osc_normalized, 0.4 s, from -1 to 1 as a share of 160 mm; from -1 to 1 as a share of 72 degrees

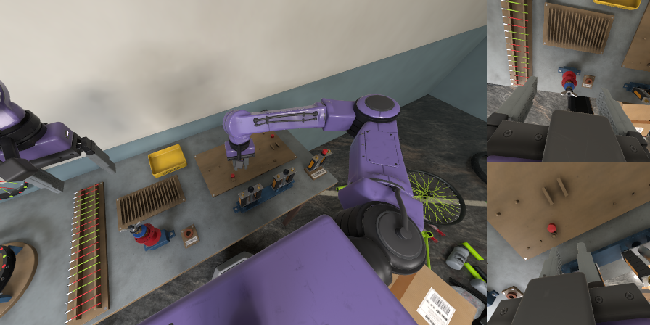R 439 -183 102, -1 -1 -100, -27 -96 1, 28. L 443 201 312, 0 0 -100, 0 -100 0, 94. Base. Head -27 55. Camera 115 -33 626, 52 -26 -82, -45 -89 0

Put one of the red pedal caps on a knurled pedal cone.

[0.064, 0.084, -0.247, -0.003, 0.000, 0.024, 0.41, 0.000, 0.000, 0.000, 0.000, 0.000, 0.000, -1.00, 0.000, 0.000, 0.000, 0.000, 0.000]
